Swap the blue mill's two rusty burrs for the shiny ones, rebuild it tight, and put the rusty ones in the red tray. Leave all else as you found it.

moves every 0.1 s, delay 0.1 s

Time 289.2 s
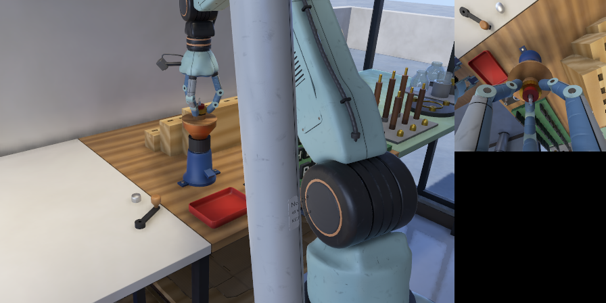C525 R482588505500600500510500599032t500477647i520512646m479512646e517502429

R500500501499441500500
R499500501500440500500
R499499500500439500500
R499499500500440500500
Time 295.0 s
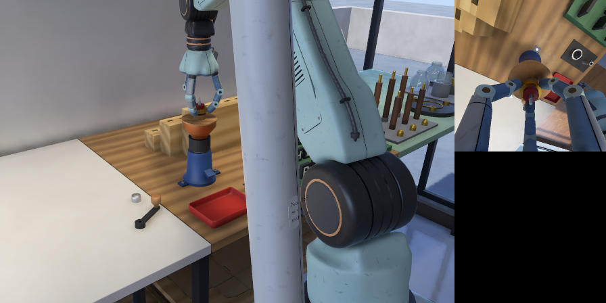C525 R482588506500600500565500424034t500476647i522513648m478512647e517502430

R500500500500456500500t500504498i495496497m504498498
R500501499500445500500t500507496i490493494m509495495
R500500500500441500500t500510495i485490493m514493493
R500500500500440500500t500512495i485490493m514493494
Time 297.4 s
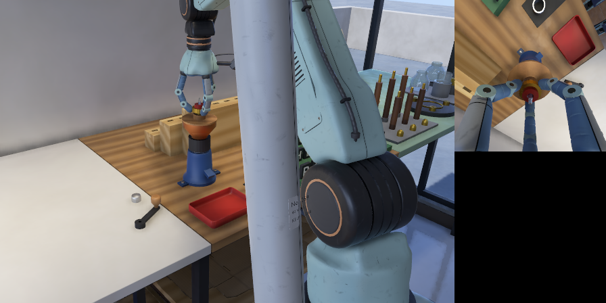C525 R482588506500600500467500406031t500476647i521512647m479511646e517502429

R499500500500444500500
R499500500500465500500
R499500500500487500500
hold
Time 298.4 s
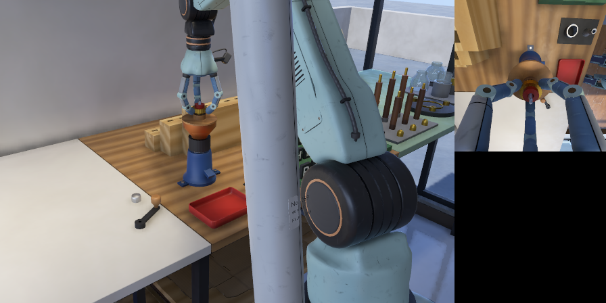C525 R481588506500600500513500401034t500475647i523512647m479513646e517502429

R500500500500557500500t500494500i504503500m494502500
R500500500500560500500i504503499
R500500500501560500500i502502499m498502500
R500500500501560500500
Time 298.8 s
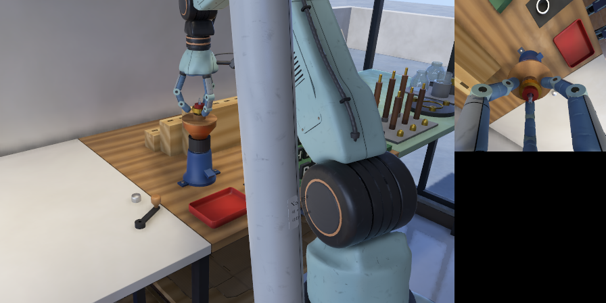C525 R481588506500600500435500424045t500469647i527515647m474515646e517502429

R500500500500560500500t500501500
R500500500500560500500
R500500500500561500500
R500499500501560500500
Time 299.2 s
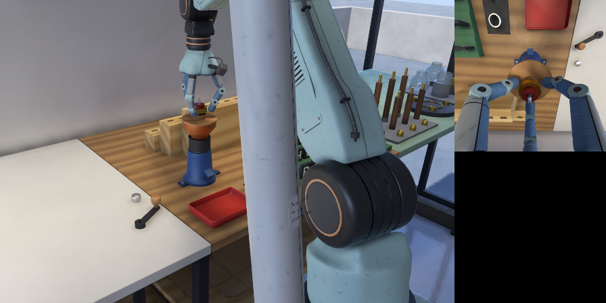C525 R481588506500600500400500504045t500470647i527516646m474515646e517502429

R500499500501560500500
R500499500500561500500
R500500500500560501500
R500500500501560500500
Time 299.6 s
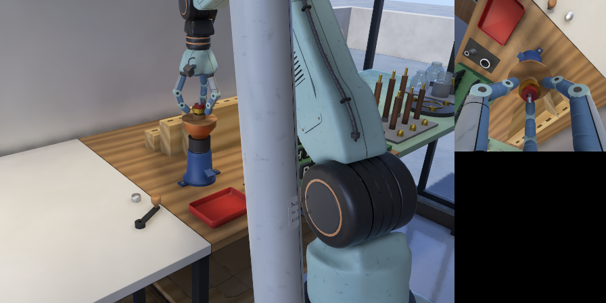C525 R481587506500600500440500580045t500470647i527516646m474515646e517502429

R500500500500561500500
R500499500500561500500
R501500501501561500500
R500500500501561500500
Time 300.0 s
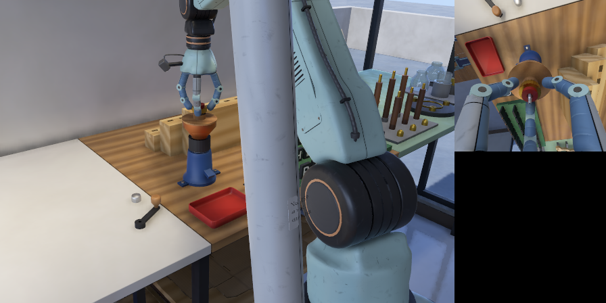C525 R481587506500600500526500597045t500470647i527516646m474515646e517502429

R500500499500560500500
R500499500500559500500
R500499501501560500500
R500500500501560500500
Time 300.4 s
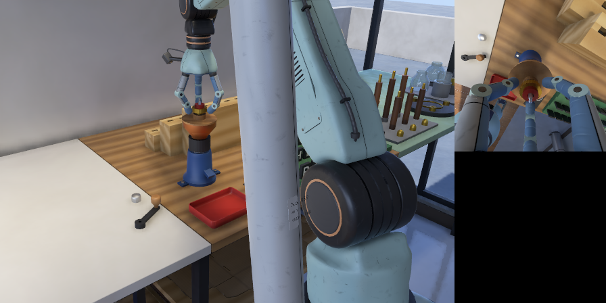C525 R482587506500600500592500539045t500470647i527516646m474515646e517502429

R500500499500559500500
R500500500500561500500
R500500500501561500500
R500500500501556500500
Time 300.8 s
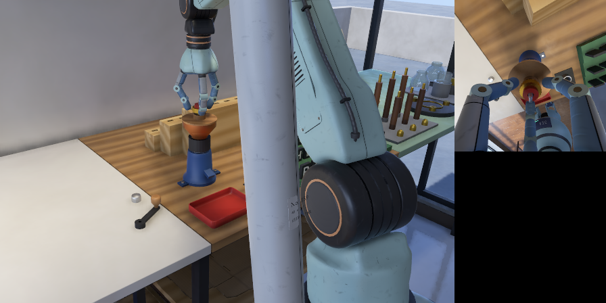C525 R482587506500600500588500453045t500470647i527516646m474515646e517502429

R500499500500536500500
R500499500500512500500
R500500500
hold
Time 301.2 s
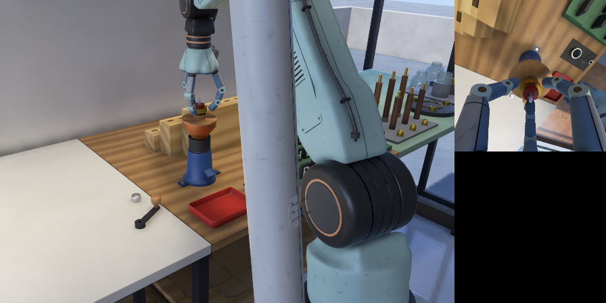C525 R482587506500600500561500421045t500470647i527516646m474515646e517502429

hold
hold
R500500500500499500500t500506499i497498500m504498500
R500500500500498500500t500506499
R500500500500497500500t500505500i497498500m504498500
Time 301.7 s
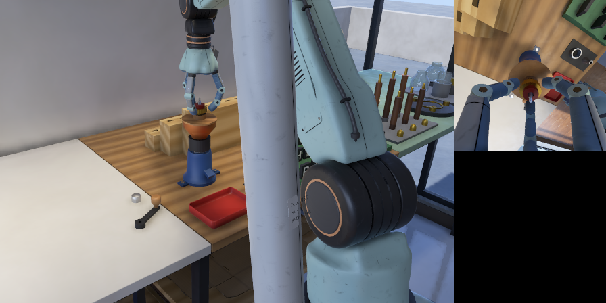C525 R482587506500600500562500422039t500474646i525514646m476514646e517502429

R500500500500494500500t500504500i496498500m504497500
R500500500500477500500t500499500m504497500
R500500500499458500500i496498500m499500500
R500500500499448500500t500504499i498498499m504499499
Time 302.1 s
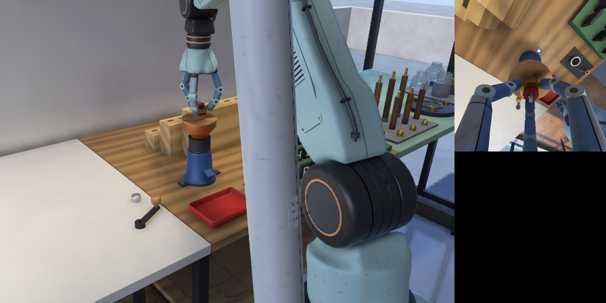C525 R481587506500600500584500446036t500474647i522514647m477512647e517502429

R500500500500443500500t500509497i493495496m509496496
R500500500500443500500t500512496i488492494m515492493
R500500500500443500500t500511496i488492494m515492493
R500500500499442500500i488493495
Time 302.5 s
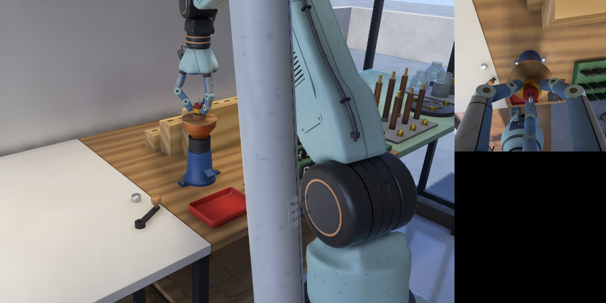C525 R481587506500600500596500528032t500477646i521513645m478512646e517502429

R500500500499443500500
R500500500500443500500
R500500500500443500500
R500500501500442500500
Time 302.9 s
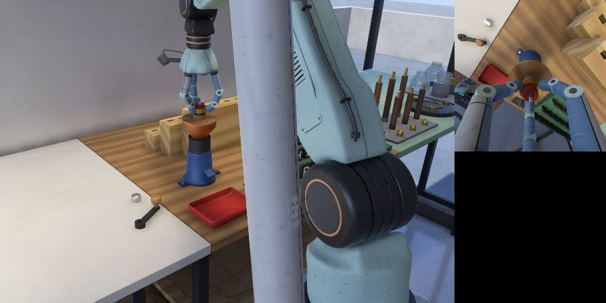C525 R481587505500600500542500591031t500477646i520513646m478511646e517502429

R500500501499442500500
R500500501499442500500
R500500501500442500500
R500500500500443500500
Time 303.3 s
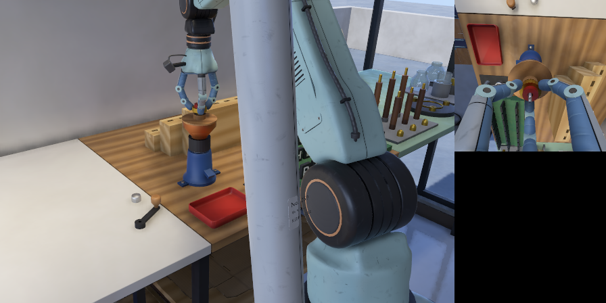C525 R482587506500600500458500591031t500477646i520512646m479511646e517502429

R499500500500443500500
R499500501500443500500
R500500501500443500500
R499500500500443500500
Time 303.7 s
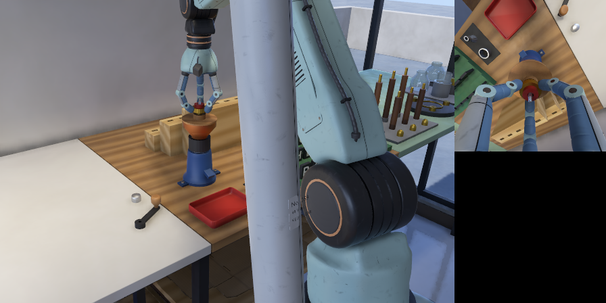C525 R482587506500600500404500528031t500477646i521512646m479511646e517502429

R499500500500446500500
R499498500500466500500
R499496500
Rt500511495i488495495
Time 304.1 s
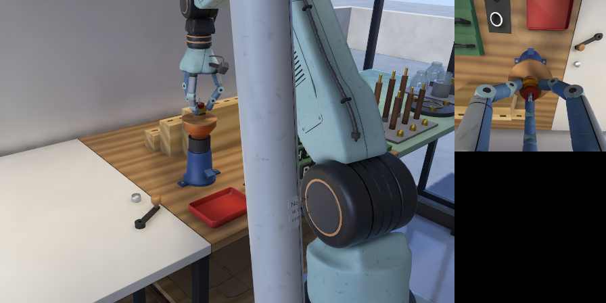C525 R482586506500600500403500477031t500477646i521512646m479511646e517502429

hold
hold
hold
hold
R500493500
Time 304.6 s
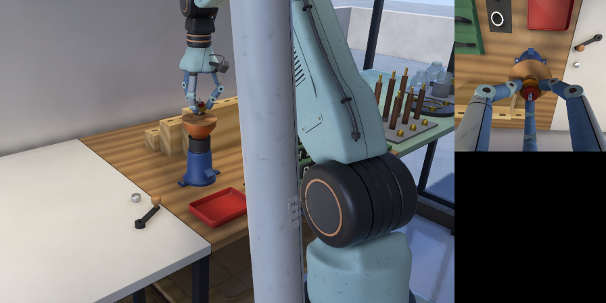C525 R482586506500600500403500477031t500477646i521512646m479511646e517502429

R500486500
R500477499500502500500
R499472498500504500500t500509496i490496496m511494495
R498476491500505500500t500508497i492497497m509495496
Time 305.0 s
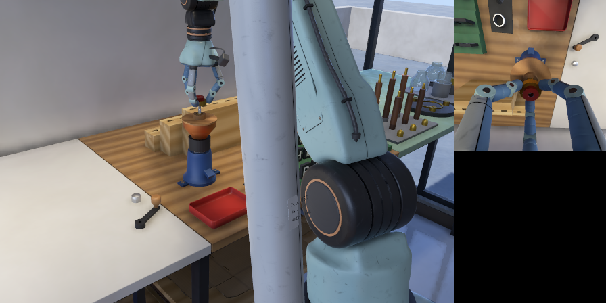C525 R481579506500600501402500479031t500477646i521513646m479512646e518500427

R497489481500506500500t500509497i491496497m511494496
R495507470500508500500i490495496m513493495
R493522461499510500500t500510496i488493495m515492494
R492532457499512500500
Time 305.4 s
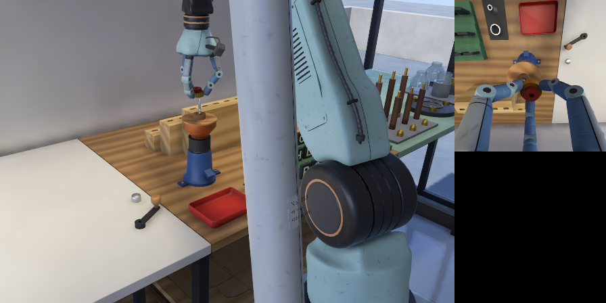C525 R480577496500600501401500489032t500478646i520514646m478512646e520495419

R492539455500515500500
R493542456500516500500i488494495
R493542458500516500500
R493542459499516500500
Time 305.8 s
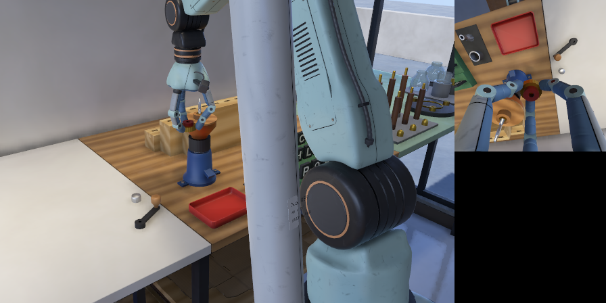C525 R476595477500600501401500512031t500478646i521514646m479512647e520492412

R493543458499516500500
R493543459500515500500
R493544458500515501500
R493543460500513501500
